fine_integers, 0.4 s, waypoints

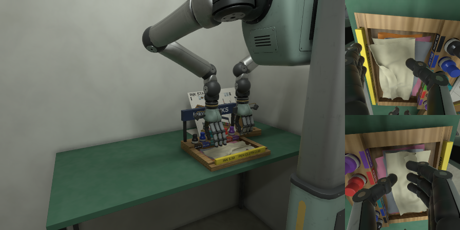R 377 -113 103, -7 0 -100, -100 0 7, 16, tips 0 -18 144, 23 15 146, 0 15 146, -23 15 146. L 367 89 110, 1 0 -100, 100 -1 1, 73, tips 0 15 146, 23 -76 146, 0 -76 146, -23 -76 146. Base. Camera -445 653 490, 88 -40 -26, -42 -91 -3
37735,-11318,10321,21909,-21875,-743,1558,0,-1830,14400,2303,1497,14607,0,1498,14612,-2303,1516,14613,36678,8917,10970,22275,22070,135,7298,0,1492,14553,2303,-7619,14605,0,-7576,14572,-2303,-7560,14572,0,0,0

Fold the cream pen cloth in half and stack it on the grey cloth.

38324,-9990,9561,21896,-21835,-798,1719,0,-1860,14528,2303,1658,14623,0,1658,14628,-2303,1677,14630,36698,8907,10966,22280,22072,136,7341,0,1548,14576,2303,-7568,14593,0,-7584,14565,-2303,-7572,14563,3,6,-1
